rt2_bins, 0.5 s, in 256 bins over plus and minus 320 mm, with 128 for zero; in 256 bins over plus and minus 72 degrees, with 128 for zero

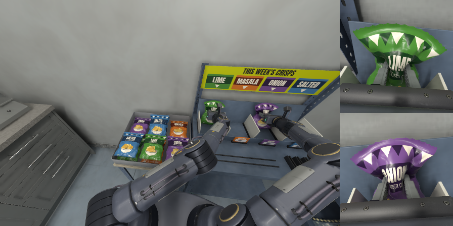R 680 -592 974, 90 0 -43, 0 -100 0, 32. L 683 -241 966, 91 0 -42, -1 -100 0, 32. Base. Camera 54 5 1542, 71 8 -70, 10 -99 0

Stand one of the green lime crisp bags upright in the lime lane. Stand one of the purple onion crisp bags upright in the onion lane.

0 126 128 124 128 128 128 87 124 128 128 128 128 128 42 128 128 128
